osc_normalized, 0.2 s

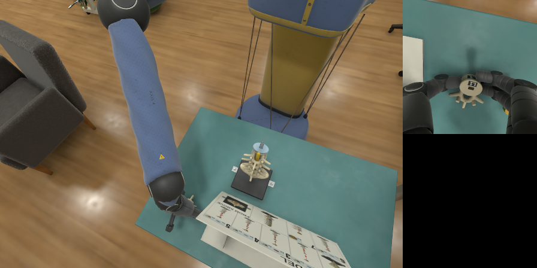R 902 -2 6, -1 0 -100, 28 -96 0, 30, tips 0 -28 158, 15 20 158, -15 29 161. Base. Camera 927 216 871, -34 -36 -87, -57 81 -11

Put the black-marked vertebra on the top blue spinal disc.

[-0.001, 0.001, 0.042, 0.000, 0.000, 0.000, 0.81, 0.000, 0.000, 0.000, 0.000, -0.008, 0.002, 0.000, -0.007, -0.001, 0.000, 0.000, 0.000]
